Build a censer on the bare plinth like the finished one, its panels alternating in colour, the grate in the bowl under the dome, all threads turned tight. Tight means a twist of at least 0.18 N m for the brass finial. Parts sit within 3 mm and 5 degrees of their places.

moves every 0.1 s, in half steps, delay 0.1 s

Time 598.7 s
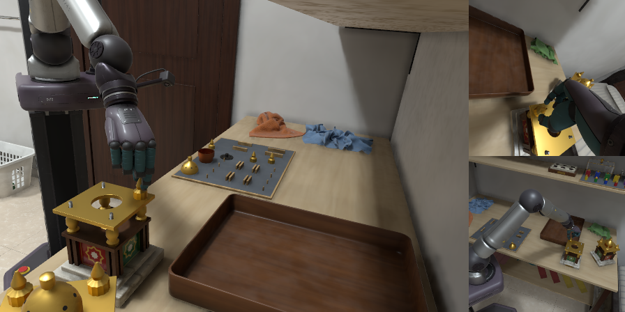C523 R462572388499600499555500417013t515528624i515567625m506544574r490540566l478539559e389469460

R509440590502480500500t500498500e459454536
R513480617502472500500
R515508633500470500500t500498500i500502500
R518524641500468500500
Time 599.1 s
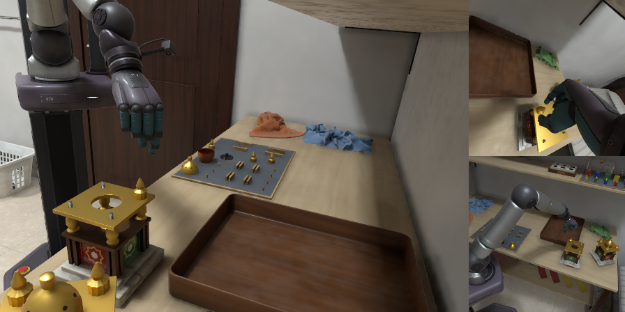C523 R464562400500600500562500422015t515526624i515567625m506544574r490540566l478539559e384463465

R519530643500470500500t500498500
R517532643500470500500
R515532643502470500500t500498500i499502500
R515532643502468500500
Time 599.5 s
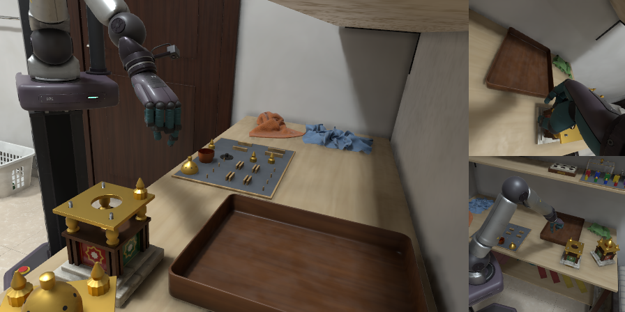C523 R467567426500600499577500436018t515524624i516569625m506544574r490540566l478539559e387457476

R516532641502470498500t500498500i499502500
R516532641500470500500
R517532643500470500500t500498500i500502500
R517532643500470500500
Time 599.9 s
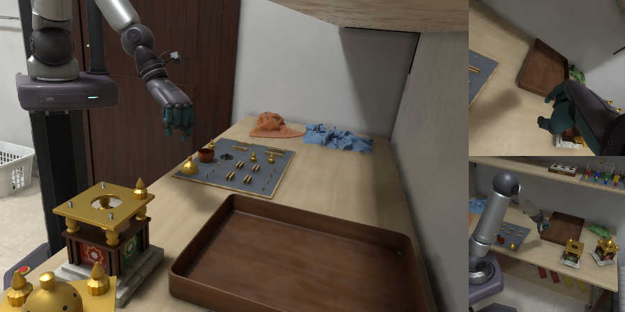C523 R470572446500600500585500448020t515522624i515571625m506544574r490540566l478539559e391455483

R517532643502470500500i500502500
R516530641502470500500
R514530641502468500500
R514532641500468500500
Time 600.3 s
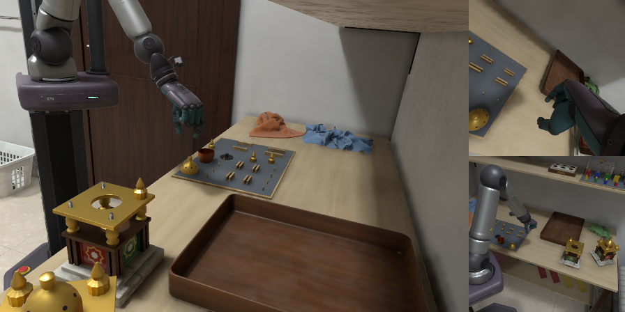C523 R474578472500600500594500466023t514521624i515573625m506544574r490540566l478539559e400455500

R514532641500468498500
R517530643500468498500
R517530643500468500500
R516530641500468500500
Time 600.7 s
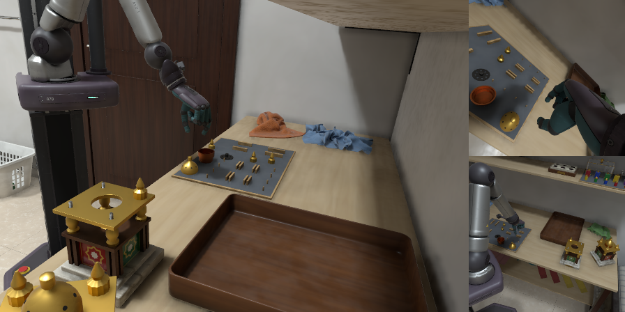C523 R477584496500600500599500483023t514521624i515573625m506544574r490540566l478539559e406457514

R516532641500468500500e529524577
R516532641502468500500e527526577
R514532641502468500500e525528575
R516530641502468498500e524530569
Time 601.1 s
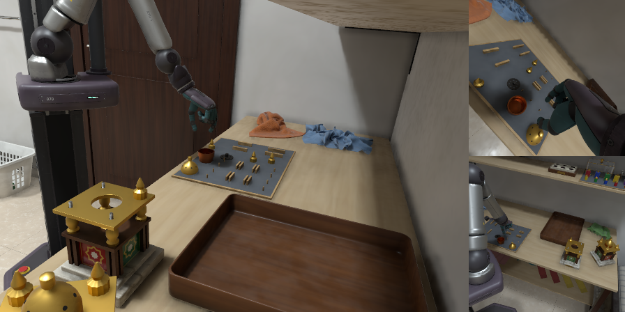C523 R479588516500600500600500499023t514521624i515573625m506544574r490540566l478539559e410460524

R516530641500468498500
R516532641500468500500
R515534635500470500500
R513536621500472500500
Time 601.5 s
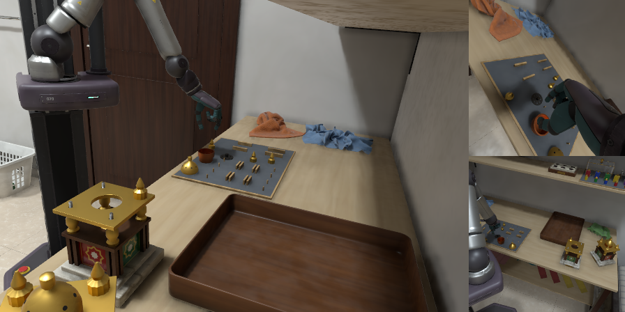C523 R482594539500600500598500518023t514521624i515573625m506544574r490540566l478539559e414464535

R510540596502478498500
R505546560
R502544528
R499530508500498500500
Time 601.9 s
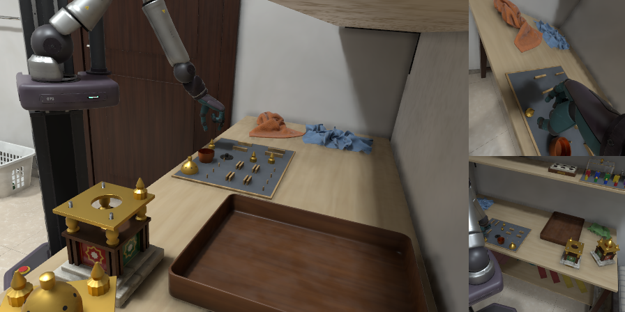C523 R485600557500600500595500531023t515521624i515573625m506544574r490540566l478539559e418471543

hold
hold
hold
hold
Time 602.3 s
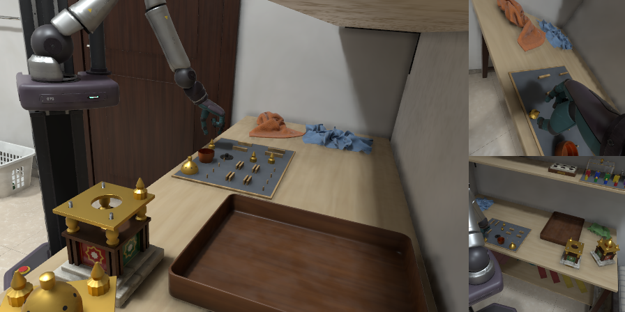C523 R485604558500600500595500532023t515521624i515573625m506544574r490540566l478539559e419474545

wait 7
R497512496
R497524496
R497536496
R498540498
R498540498
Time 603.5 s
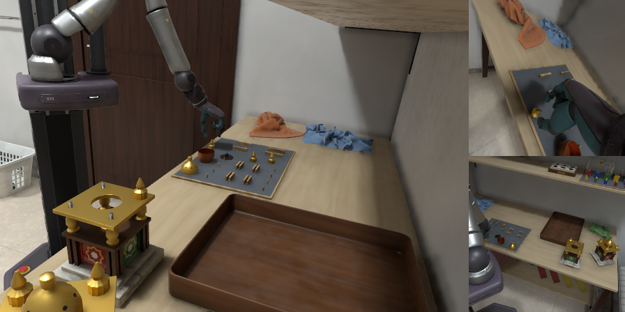C523 R485608558500600500595500532023t515521624i515573625m506544574r490540566l478539559e422478547

R498540498e516538528
R498540498
R500536500
R498526500
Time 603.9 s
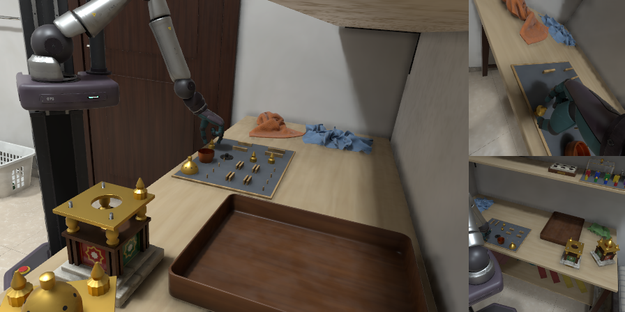C523 R485614557500600500595500531023t515521624i515573625m506544574r490540566l478539559e424482550

hold
hold
hold
hold
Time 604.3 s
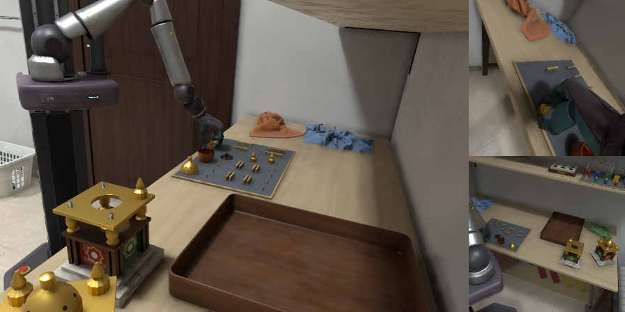C523 R484618557500600500595500532023t515521624i515573625m506544574r490540566l478539559e425485552

Rt500505500i500495500
hold
Ri500495500
Rt500503500i500495500
Rt500503500i500495500
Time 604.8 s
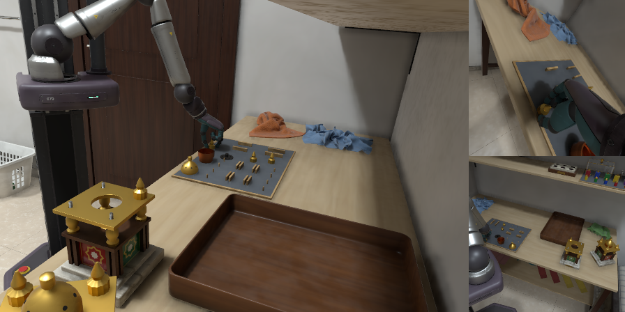C523 R484618557500600500595500532016t515526624i515569625m506544574r490540566l478539559e425485552

Rt500503500i500495500
Rt500503500i500495500
Rt500504500i500495500
Rt500501500i500497499
Rt501506499i501494498m500500499r500501499l501500499
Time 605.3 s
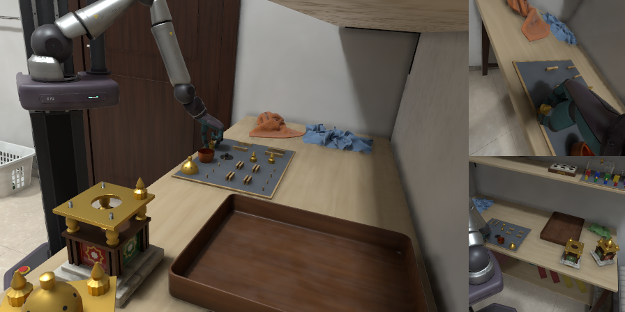C523 R485618557500600500595500532011t515528625i515563626m506544574r490540566l478539559e425485552

Rt501510497i501490496m500500497r500500497l501500497
Rt501511497
Rt501512497i501489497m500500497r500500497
Ri502489497m500500497r500500497l501501498
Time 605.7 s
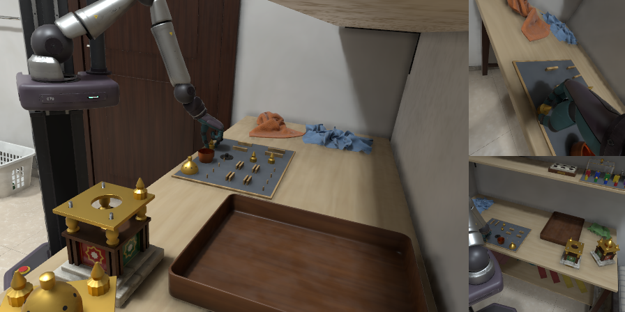C523 R484618557500600500595500532010t515529624i515562625m506544571r490540563l479539557e425485552

R500490498m500500497l501501498
R500474498m500500497r500500497l500501498
R500460500
R498454500m500500497r500501497l500500498
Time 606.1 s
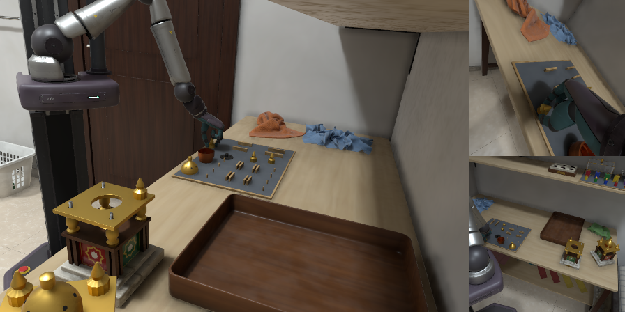C523 R485615557500600500595499531010t515529624i516562625m506544568r490540560l479540554e424483551

R496462501
Rm500500497r500501498l500501498
hold
Rm500501497r499501499
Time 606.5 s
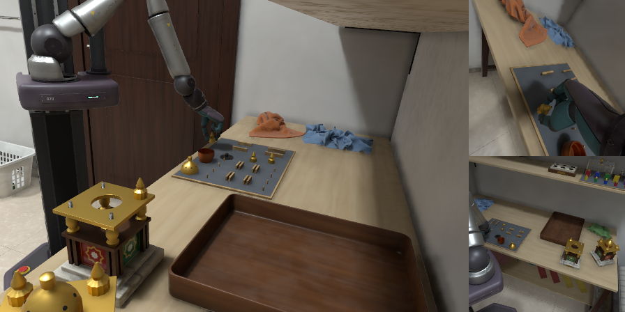C523 R485610557500600500595500532010t515529624i516562625m506544565r490541557l478541552e422479548

hold
hold
R497480494r500501499l500500499
R497462482500502500500
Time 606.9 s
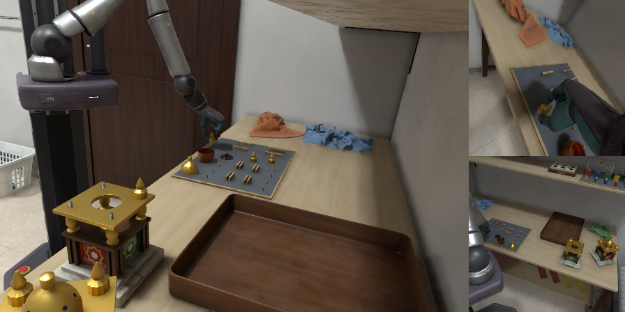C523 R485610557500600500595500532010t515529624i516562625m506545562r490542557l478541552e422479548

R493454451500510500500
R488458415500520500500
R483464385500526500500
R481468367500530500500
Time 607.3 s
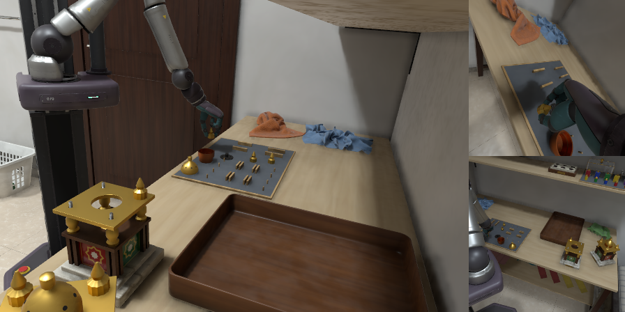C523 R483603546500600500597500523010t515529624i516562625m506545562r490542556l478541551e419472541

R478470362500530500500
R478470360500530500500e490474445
R476470360500530500500e488474443
R474470360500532500500e487476441
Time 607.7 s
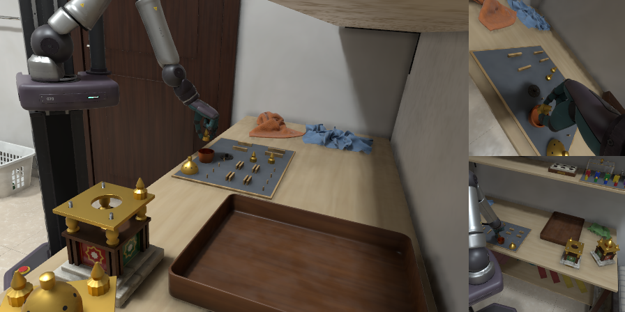C523 R480598523500600500600500506010t515529624i516562625m506545562r490542556l478541551e418467532

R472470363500532500500
R470470361500532500500
R470470361498532500500
R468470361498532500500
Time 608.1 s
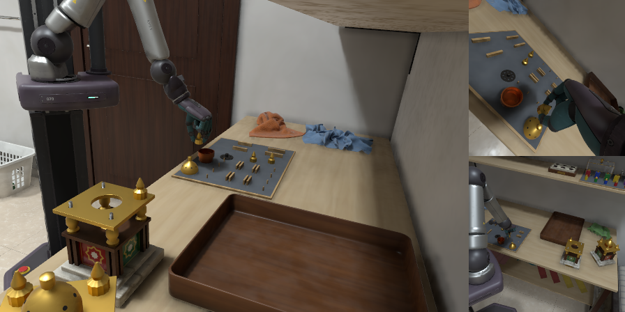C523 R476593500501600501599499488010t515529624i516562625m506545562r490542556l478541551e415463520

R466470363500532502500
R466470363500532500500
R464470364500532500500
R462470364498530500500
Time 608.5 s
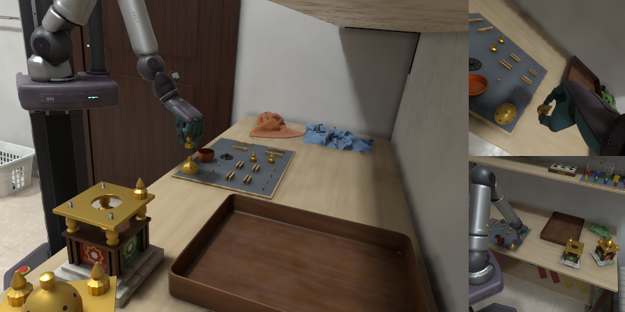C523 R471589480500600500596500472010t515529624i516562625m506545562r490542556l478541551e412460511

R460468364498530500500e464488430
R458468365500530500500e459488429
R457468367500532500500e455490426
R457470367500532500500e448494421
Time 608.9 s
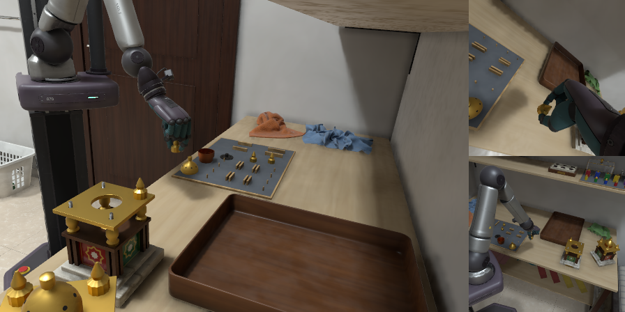C523 R465584455500600500589500454010t515529624i516562625m506545562r490542556l478541551e404457496

R455470367498532500500
R454470365498532500500
R453468367500532500500
R450468366500532500500
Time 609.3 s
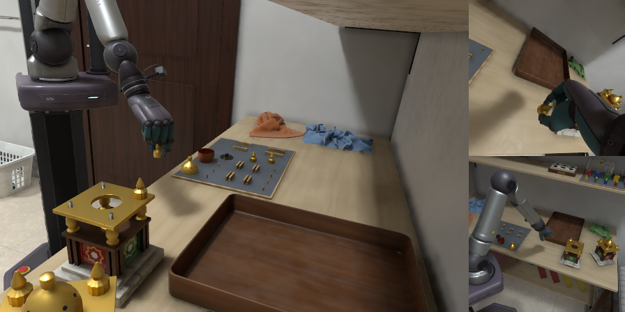C523 R458580434499600500579500439010t515529624i516562625m506545562r490542556l478541551e393457481

R446466364500532498500
R446466366500532498500
R445468371500532498500t502512497i501490497r500501500
R446470374500530500500
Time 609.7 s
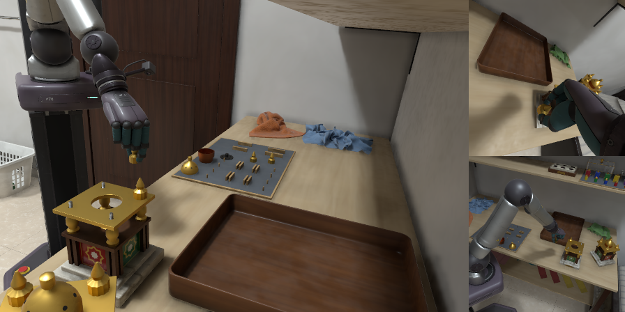C523 R451575414500600500568500427010t515529624i516562625m506545562r490542556l478541551e381459469

R452482390500526500500
R459494411500522500500
R474516443498514500500
R486528472498508500500
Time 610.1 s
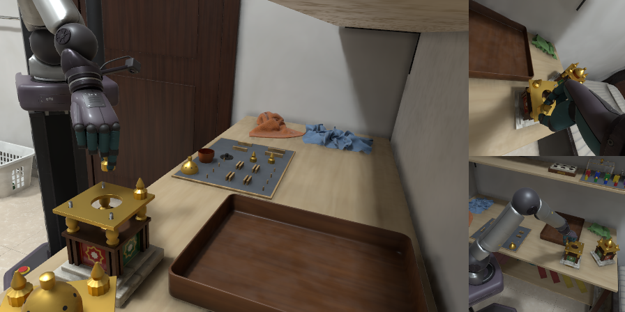C523 R443573396500600501557500418010t515529624i515563625m506545562r490543556l478541551e373463461

R495526491
R498516498
hold
hold
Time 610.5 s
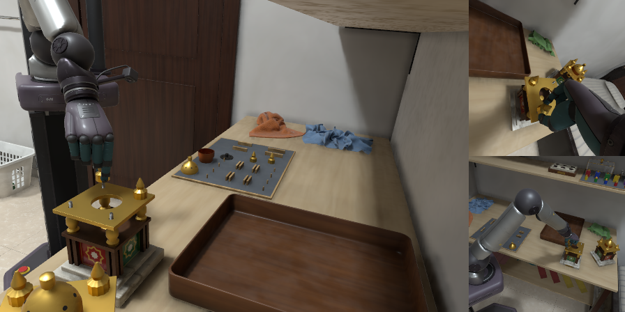C523 R442577394500600500555500417010t515529624i515563625m506545562r490543556l478541551e377465459

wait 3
R498496502
hold
hold
R498498502
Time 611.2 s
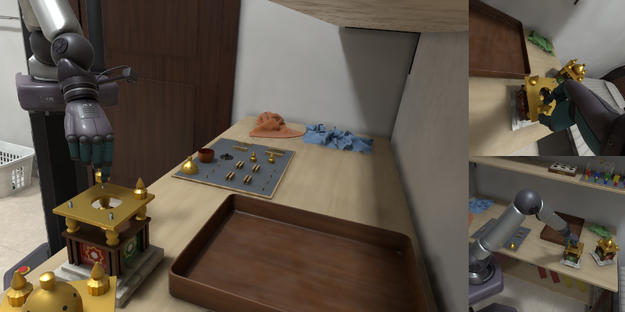C523 R442577394500600500555500417010t515529624i515563625m506545562r490543556l478541551e377465460

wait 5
Rt500512496
hold
hold
R498500502
R499504504
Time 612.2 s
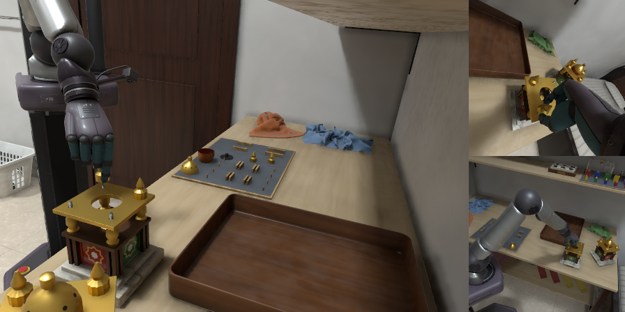C523 R442577394500600500555500417010t515530624i515563625m506545562r490543556l478541551e377465460

R499510504
R499512504
R498514502
R498512502e507506493
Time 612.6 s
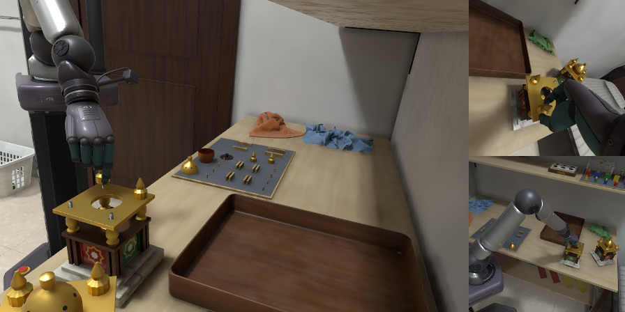C523 R442579394500600500555500417010t515530624i515563625m506545562r490543556l478541551e379466460

R498510500
hold
hold
R498500502
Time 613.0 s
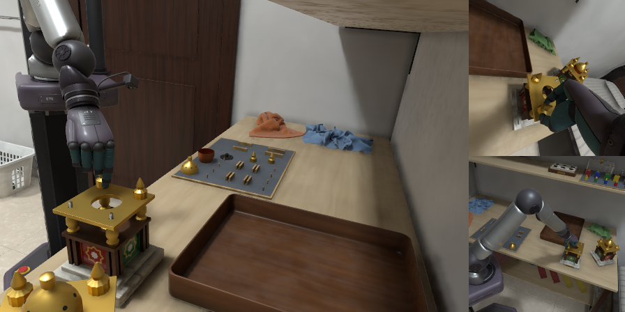C523 R442580394500600500555500417010t514530624i515563625m506545562r490543556l478541551e379466459

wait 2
Rt501511497m500500501
Rt500500499i500500499m500500502r500500501l500500501
Rt500495500i501505500r500499502l500499502
Rt496496500i504504500m500500503r500499503
Rt490499500i509501500l501499502
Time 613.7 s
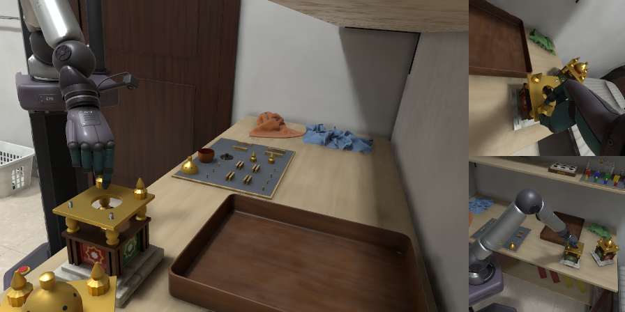C523 R442580394500600500555500417012t514528623i515565625m506545564r490543557l478541552e379466459

Rt486504500i513495500m500500502r500500502l501500502
Rt487507500i512493500m500500502r500500502
Rt495509500i506492500
Rt503511500i498490499l500500501
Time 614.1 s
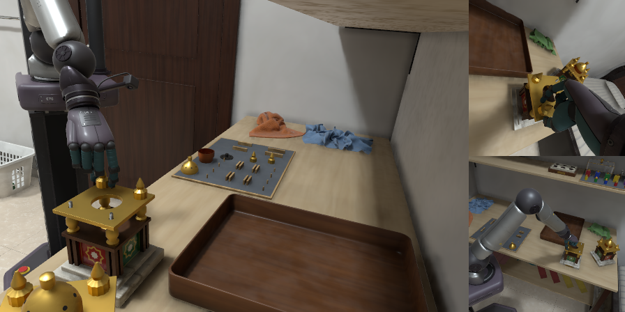C523 R442581394500600500555500417008t499530624i530562625m506545567r490542560l478541554e379466459

Rt509513499i493488497r500500501
Rt511508499m500500501
Rt511507499
Ri495492497
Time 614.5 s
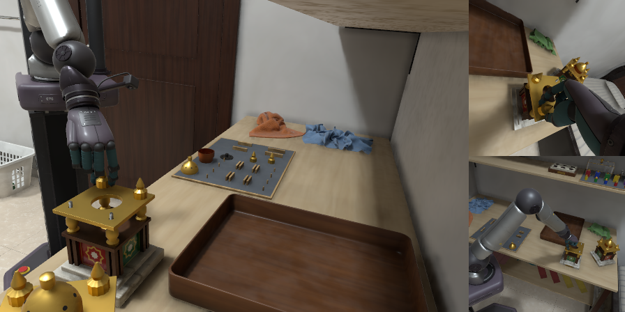C523 R442581394500600500555500417000t501536624i527558625m506545568r490542561l478540555e379466459

Rt511507498i495492496l500500501
Rt512508498i494492496
Rt512509497i494491496r500500501
Rt512510497i494490496
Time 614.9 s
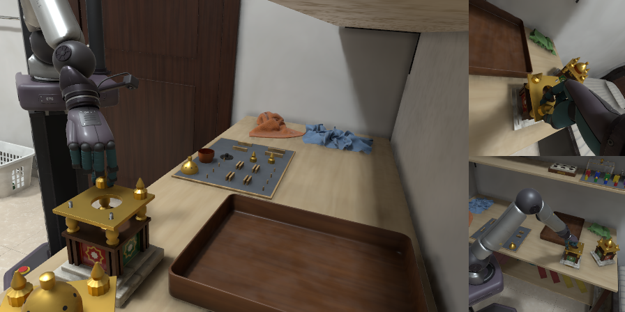C523 R442581394500600500555500417004t505533624i524560626m506545568r490542561l478540556e379466459

Rt511511496i495489496
Rt510512496m500500501
Rt504500500i497500500
Rt503498500i499502500
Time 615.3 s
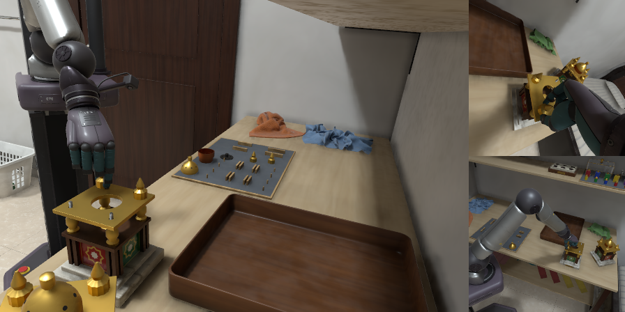C523 R442581394500600500555500417010t512529624i516563626m506545569r490542562l478540556e379466459

Rt501496500i499504500
Rt499497499i502503499
Rt493499499i507501499
Rt488503500i512497500
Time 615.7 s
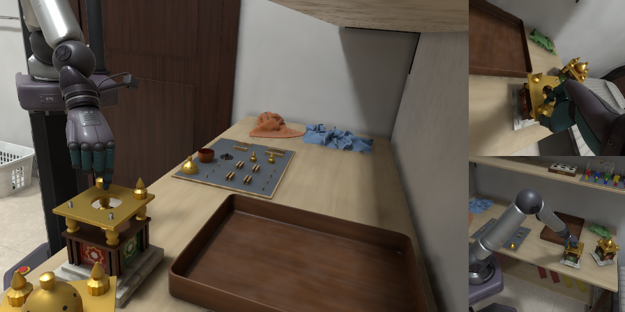C523 R442581394500600500555500417015t513526624i517567625m506545569r490542562l478540556e379466459

Rt486507500i513494500
Rt491508500i508492500
Rt500510499i501491499
Rt507512499i495488498
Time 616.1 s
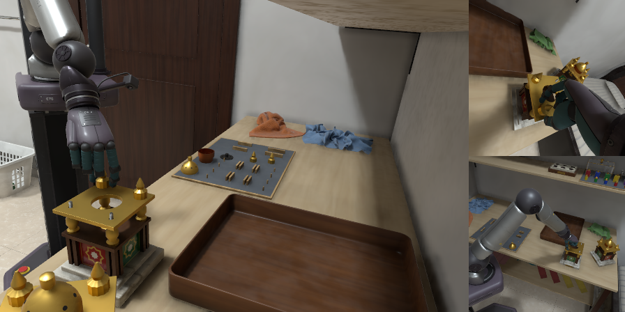C523 R442581394500600500555500417007t499531624i530562625m506545569r490542562l478540556e379466459

Rt510512498i493488496
Rt510507499i494491497
Rt511507499
Ri495492497
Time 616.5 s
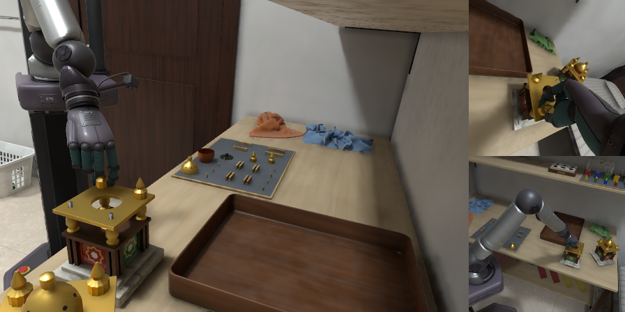C523 R442580394500600500555500417001t502535624i527558625m506545569r490542562l478540556e379466459

Rt512508498i495492496
Rt512509497i494491496
Rt513509497i494491496
Ri494489496
